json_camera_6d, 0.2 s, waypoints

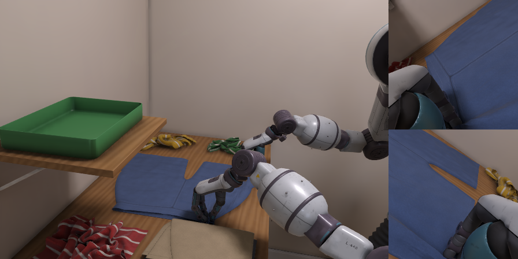R 250 168 1499, -6 94 34, -97 -14 21, 0, tips 21 44 153, 30 63 154, 7 61 154. L 46 286 1136, -6 94 35, 97 14 -21, 1, tips 21 -44 153, 28 -66 155, 5 -65 155. Base. Camera 669, 4 -94 -33
{"right": {"position": [0.250, 0.168, 1.499], "rotation": [-0.242, 0.318, -0.917, -0.969, -0.135, 0.208], "gripper": 0.000, "thumb": [0.021, 0.044, 0.153], "index": [0.030, 0.063, 0.154], "middle": [0.007, 0.061, 0.154]}, "left": {"position": [0.046, 0.286, 1.136], "rotation": [0.244, -0.325, 0.914, 0.968, 0.140, -0.209], "gripper": 0.001, "thumb": [0.021, -0.044, 0.153], "index": [0.028, -0.066, 0.155], "middle": [0.005, -0.065, 0.155]}, "base": [0.000, 0.000, 0.000]}

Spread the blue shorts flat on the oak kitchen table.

{"right": {"position": [0.227, 0.120, 1.488], "rotation": [-0.242, 0.319, -0.916, -0.969, -0.132, 0.210], "gripper": 0.000, "thumb": [0.025, 0.080, 0.138], "index": [0.028, 0.039, 0.143], "middle": [0.006, 0.050, 0.148]}, "left": {"position": [0.034, 0.264, 1.130], "rotation": [0.243, -0.323, 0.915, 0.968, 0.138, -0.208], "gripper": 0.000, "thumb": [0.026, -0.079, 0.139], "index": [0.029, -0.042, 0.144], "middle": [0.007, -0.053, 0.148]}, "base": [0.001, 0.000, 0.000]}
